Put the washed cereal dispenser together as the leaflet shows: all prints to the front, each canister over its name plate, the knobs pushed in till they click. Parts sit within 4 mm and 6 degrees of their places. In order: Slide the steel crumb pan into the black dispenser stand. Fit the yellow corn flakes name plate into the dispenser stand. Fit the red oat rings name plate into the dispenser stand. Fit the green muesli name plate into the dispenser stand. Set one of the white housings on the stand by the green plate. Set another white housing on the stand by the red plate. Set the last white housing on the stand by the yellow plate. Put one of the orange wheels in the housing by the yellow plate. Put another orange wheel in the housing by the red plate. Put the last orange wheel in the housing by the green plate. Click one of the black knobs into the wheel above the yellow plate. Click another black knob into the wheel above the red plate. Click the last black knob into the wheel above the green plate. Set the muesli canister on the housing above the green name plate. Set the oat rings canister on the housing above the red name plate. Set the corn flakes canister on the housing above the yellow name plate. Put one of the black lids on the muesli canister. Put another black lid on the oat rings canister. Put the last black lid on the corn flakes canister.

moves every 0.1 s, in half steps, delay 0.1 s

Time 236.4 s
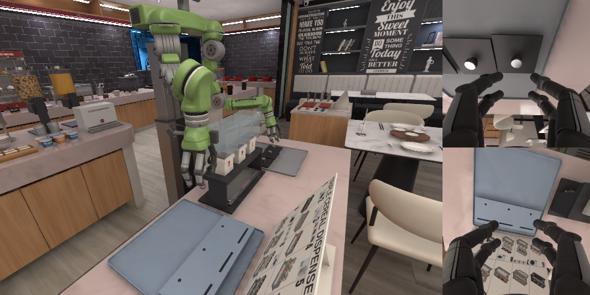C523 R485570373500600500532500595058t519463646i518537647m482537646r482463647e461512447 L590617558532592479554500584046t518531646i518470647m482469647r482530647e497558598

hold
hold
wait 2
L500498500
hold
hold
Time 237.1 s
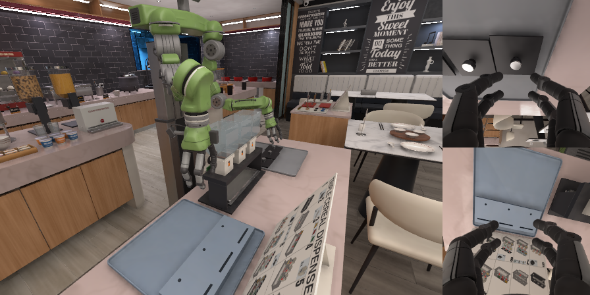C523 R485570373500600500532500595058t519463646i518537647m482537646r482463647e461512447 L590617558533592479554500584046t518531646i518470647m482469647r482530647e497558598

hold
L499518503t500495500i500506500m500506500r500494500
L499538503t500489500i500512500m500511500r500489500
L499546503t500488500i500513500m500512500r500488500
L498540504t500489500i500508500m500511500r500489500
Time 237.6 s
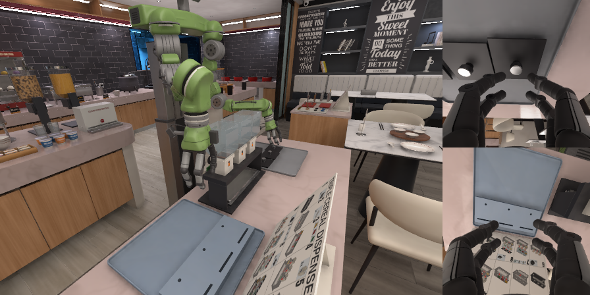C523 R485570373500600500532500595058t519463646i518537647m482537646r482463647e461512447 L590623558533592479554500584031t518524647i518477647m482476647r482524647e497559598

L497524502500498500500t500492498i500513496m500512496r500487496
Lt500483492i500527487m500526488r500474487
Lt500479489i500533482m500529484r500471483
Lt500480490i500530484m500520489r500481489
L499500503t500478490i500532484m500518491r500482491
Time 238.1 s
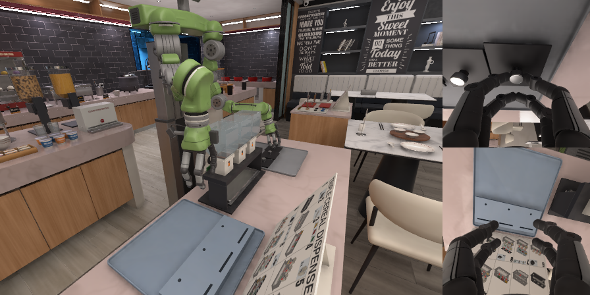C523 R485570373500600500532500595058t519463646i518537647m482537646r482463647e461512447 L589627558533592479554500584017t518516645i518483646m482495642r482505641e497559598

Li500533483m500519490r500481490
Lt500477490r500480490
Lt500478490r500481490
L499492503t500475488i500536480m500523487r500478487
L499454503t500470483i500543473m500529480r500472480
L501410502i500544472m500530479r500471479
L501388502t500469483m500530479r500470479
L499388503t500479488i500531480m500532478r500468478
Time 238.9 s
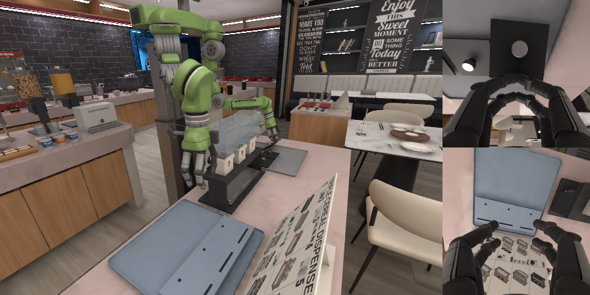C523 R485570373500600500532500595058t519463646i518537647m482537646r482463647e461512447 L590614558533592479553500585000t518506642i518497640m482495642r482504641e496558598

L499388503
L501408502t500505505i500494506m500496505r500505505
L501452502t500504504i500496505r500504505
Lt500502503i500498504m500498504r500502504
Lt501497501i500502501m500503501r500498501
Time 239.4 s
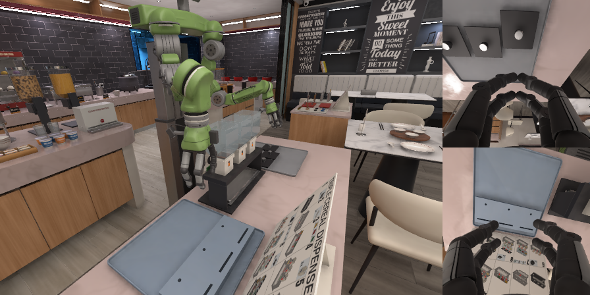C523 R485570373500600500532500595058t519463646i518537647m482537646r482463647e461512447 L589594558533592479553500584001t518510646i518493646m482491646r482508646e498554598

L494506506t501504500i500492500m500494500r500506500
L483524518t500510500i500486500m500488500r500512500
L476548525t500516500i500481500m500483500r500518500
L476576525499502498500t500518500i500481500m500481500r500519500
L481590519
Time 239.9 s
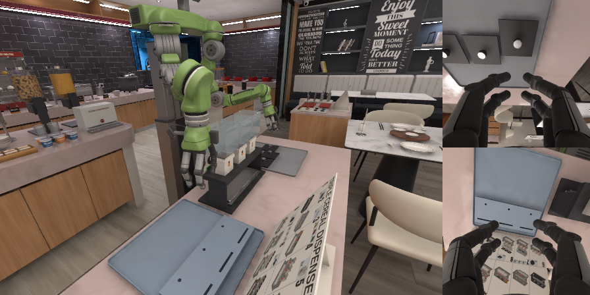C523 R485570373500600500532500595058t519463646i518537647m482537646r482463647e461512447 L586601561533592479554500584026t518522647i518480647m482480647r482520647e495555599

L490582511i500492500
L496560505t500502500
L498532504
hold
hold
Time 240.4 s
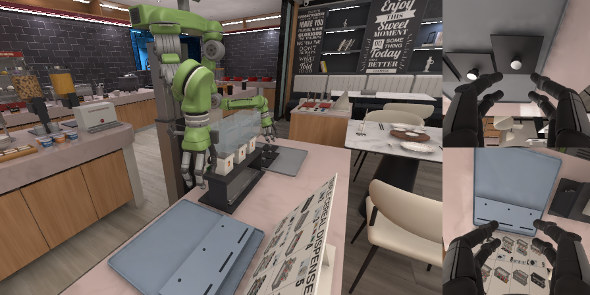C523 R485570373500600500532500595058t519463646i518537647m482537646r482463647e461512447 L584617563533592479554500584046t519531647i518469647m482469647r482531646e490558601

hold
hold
L501518502t500496500i500504500m500504500r500496500
L501538502t500490500i500509500m500510500r500491500
L498546501t500488500i500512500m500512500r500488500
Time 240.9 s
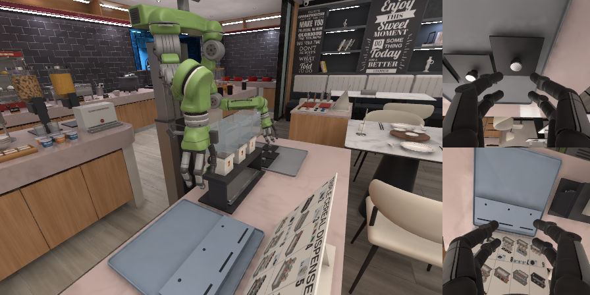C523 R485570373500600500532500595058t519463646i518537647m482537646r482463647e461512447 L584620563533592479554500584042t519529647i518471647m482471647r482529646e490558601

L498542501500500500500t500488500i500512500m500512500r500488500
L498524501t500496498i500507498m500507498r500493498
L499508503t500485494i500521491m500522491r500479491
L498500504500500500500t500476489i500533483m500532483r500468483
Lt500471485i500539477m500535478r500465479
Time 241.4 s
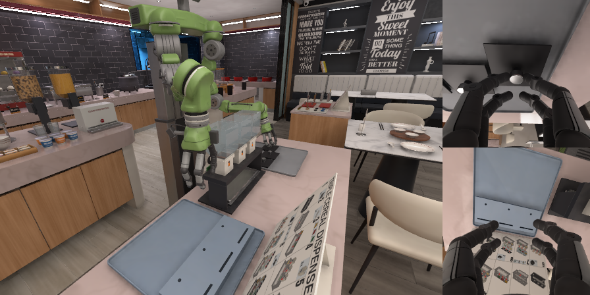C523 R485570373500600500532500595058t519463646i518537647m482537646r482463647e461512447 L584627563533592479554500584018t519517645i518483645m482492642r482508642e491559600

Lt500472485i500540476m500527483r500474483
Lt500474486i500537478m500524485r500477486
Lt500476488i500535481m500522487r500479488
Lt500477488i500533482m500520488r500481489
L501492502t500474487i500537479m500523486r500477486
L501454502t500471484i500541475m500527482r500473482
L498412501i500541474m500528481r500472481
L499390503t500471483i500542474
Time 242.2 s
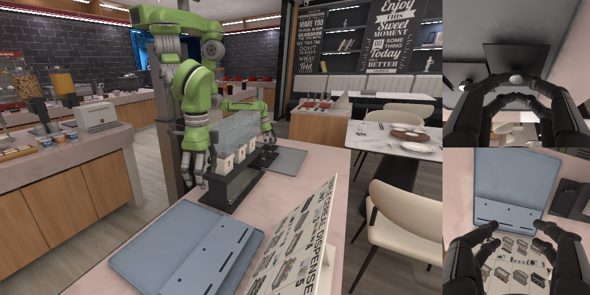C523 R485570373500600500532500595058t519463646i518537647m482537646r482463647e461512447 L584623563533592479554500584017t519516645i518483645m482495641r482505641e490559600

L499388503
L501386502
L501390502
L501390502
L499388503
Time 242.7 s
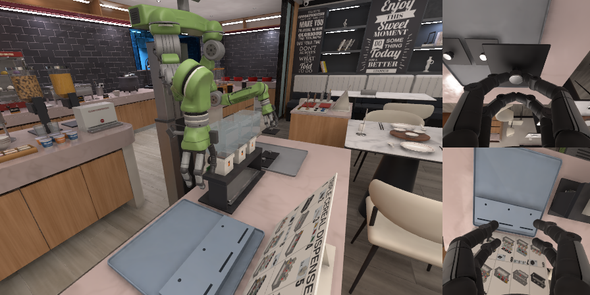C523 R485570373500600500532500595058t519463646i518537647m482537646r482463647e461512447 L584591563533592479554500584016t519515645i518483645m482495641r482505641e493552600

L499388503
L497388499
L488390489
L475396476
L459412458
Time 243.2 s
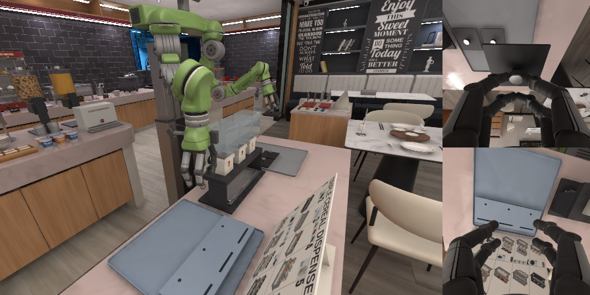C523 R485570373500600500532500595058t519463646i518537647m482537646r482463647e461512447 L582562560533592479554500584016t519515645i518483645m482495641r482505641e500542597

L446430442
L436450429e498474489
L430466424
L428476420
L427482419
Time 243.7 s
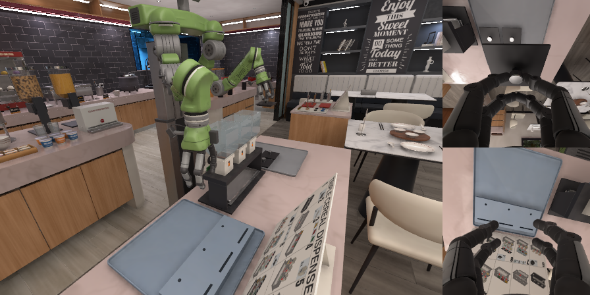C523 R485570373500600500532500595058t519463646i518537647m482537646r482463647e461512447 L569547545534592479554499584016t519515645i518483645m482495641r482505641e499536595

L428482418e503488475
L430482419e509492466
L430482416e510490456
L434482414e510486449
L435482413
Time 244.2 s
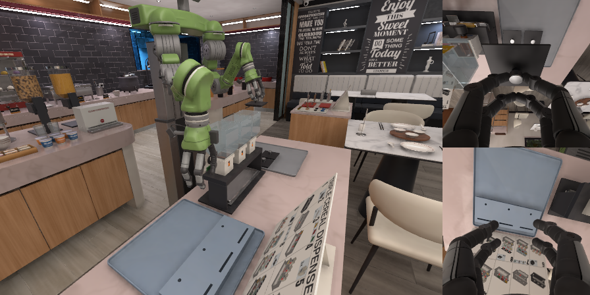C523 R485570373500600500532500595058t519463646i518537647m482537646r482463647e461512447 L550543522533592480554499584016t519515645i518483645m482495641r482505641e499533588

L440482413
L441482412
L445482410
L447482406
L451482405
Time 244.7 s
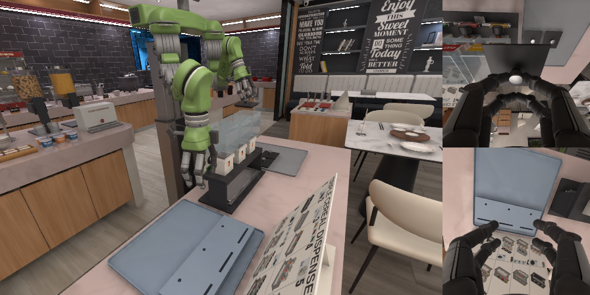C523 R485570373500600500532500595058t519463646i518537647m482537646r482463647e461512448 L534538498533592480554499584016t519515645i518483645m482495641r482505641e499525572

L455482403
L457482402
L461480402
L464480402t499471484i501542473
L465482401497500502500
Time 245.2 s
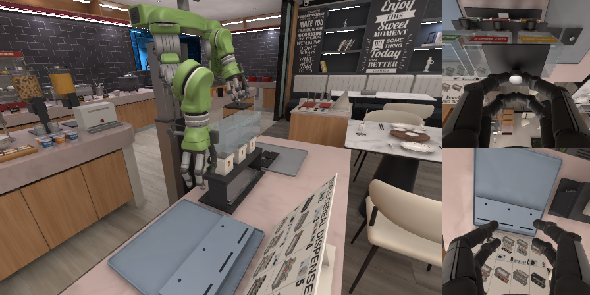C523 R485570373500600499532501595058t519463646i518537647m482537646r482463647e461513448 L521534468533592480554499584016t519515645i518483645m482495641r482505641e495512546

L464482399
L464482399e486444419
L465486401e486440421
L469506406e486442430
L472528418e488450444
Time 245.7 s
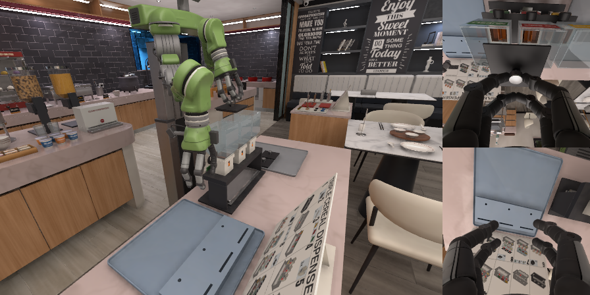C523 R485570373500600499532501595058t519463646i518537647m482537646r482463647e461513448 L512531440532593481553499585016t518515645i518483645m482495641r482505641e491495524

L483548451e493484467
Re501496494 L493552481e497516488
L500536500
hold
L502500506
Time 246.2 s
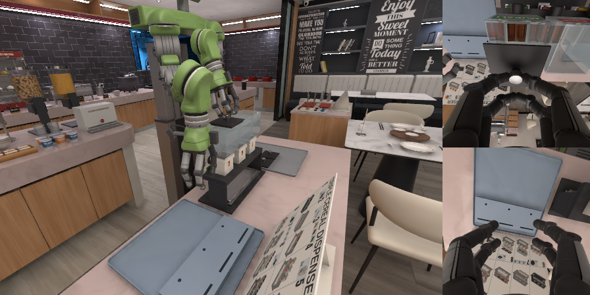C523 R485570373500600500532500595058t519463646i518537647m482537646r482463647e461513448 L509541430532592480554500584016t518515645i518483645m482495641r482505641e490495520

hold
hold
hold
hold
L498498508
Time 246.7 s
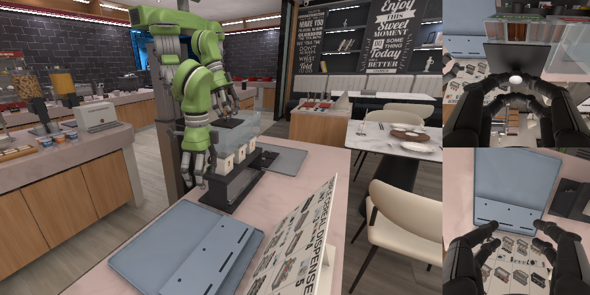C523 R485570373500600500532500595058t519463646i518537647m482537646r482463647e461513448 L509541430532592479554500584016t518515645i518483645m482495641r482505641e490495520

hold
L500498507
hold
hold
L489498512
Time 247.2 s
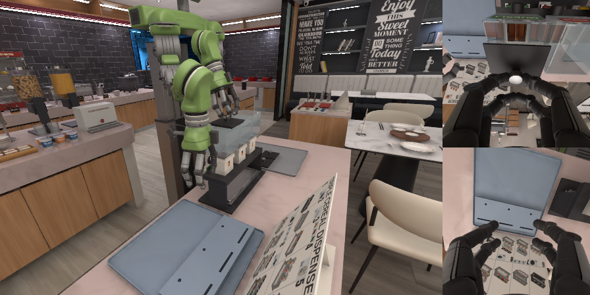C523 R485570373500600500532500595058t519463646i518537647m482537646r482463647e461513448 L509541430532592479554500584016t518515645i518483645m482495641r482505641e490495520

L479500518502498499500
L472500520
L476500518502498499500
L484498512
L494500509
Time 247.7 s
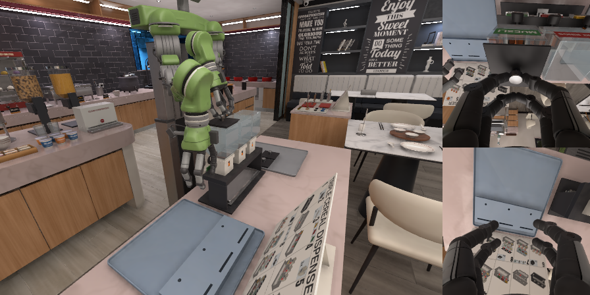C523 R485570373500600500532500595058t519463646i518537647m482537646r482463647e461513448 L504542433533592480553499585016t518515645i518483645m482495641r482505641e488497522

hold
hold
hold
L499502506
L499506506
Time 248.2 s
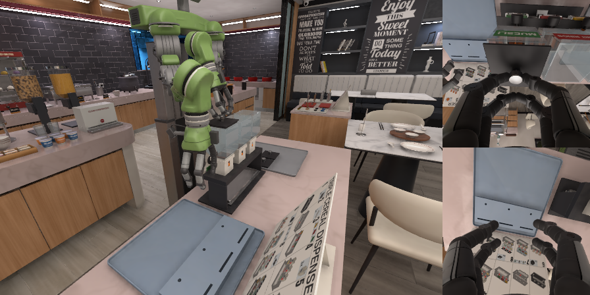C523 R485570373500600500532500595058t519463646i518537647m482537646r482463647e461513448 L503542433533592481553499585016t518515645i518483645m482495641r482505641e487497522

L499510506
L500510504
L500510504
L500508504
L500506504
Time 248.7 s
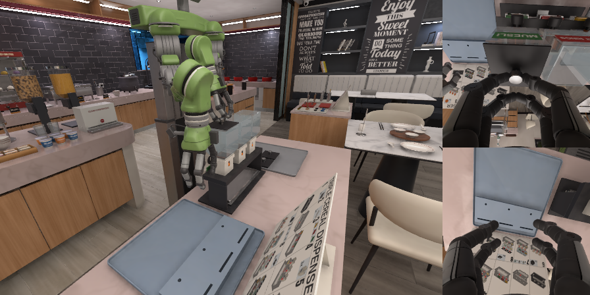C523 R485570373500600500532500595058t519463646i518537647m482537646r482463647e461513448 L503545433533592481553499585016t518515645i518483645m482495641r482505641e487499522

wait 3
Lt500482492i500528487m500518490r500482490
L499502506t500497499i500505499m500504499r500497499
Lt500501500i500499500m500499500r500501500
Lt500501500i500499500r500501500
Lt500501499i500499499m500499499r500501499
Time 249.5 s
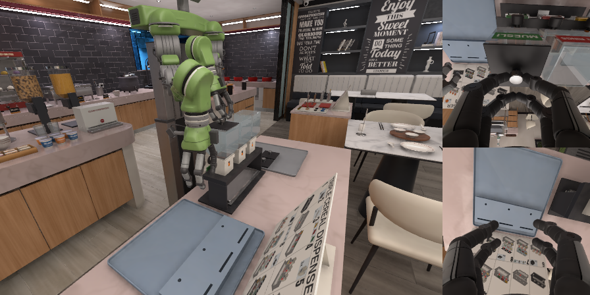C523 R485570373500600500532500595058t519463646i518537647m482537646r482463647e461513448 L503545433533592480553499585020t518518646i518481646m482493642r482507642e487499522

Lt500502500i500498500m500498500r500501500
Lt500508500i500492500m500488502r500512502
Lt500514501i500486501m500481504r500519504
Lt500510501i500490501m500481504r500519504
Li500495501m500487503r500513503
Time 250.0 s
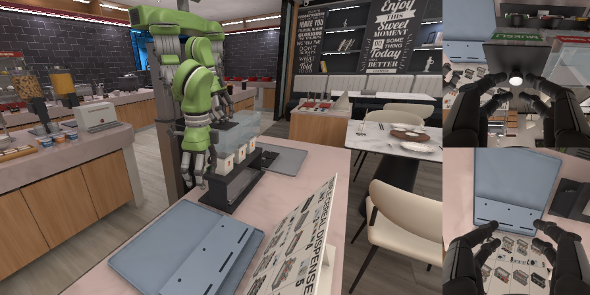C523 R485570373500600500532500595058t519463646i518537647m482537646r482463647e461513448 L503546433533592481553499585036t518526646i518474646m482483644r482516643e487499522

Lm500493501r500507501
Lr500504500
L500494504m500498500r500503500
L500482504
L505464511r500501501
